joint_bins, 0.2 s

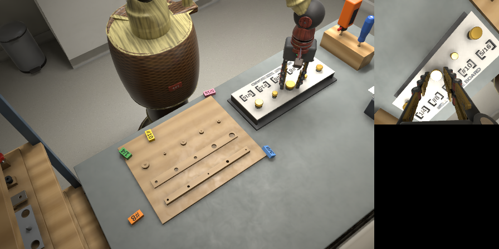R joints -36 19 34 88 0 38 -104, 494 336 73, 0 0 -100, -65 -76 0, 40. Torso joints 261. Base. Camera 1026 -256 891, -55 19 -81, 45 89 -9

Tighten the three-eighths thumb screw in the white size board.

128 127 128 128 129 127 43 77 128 128 128 128
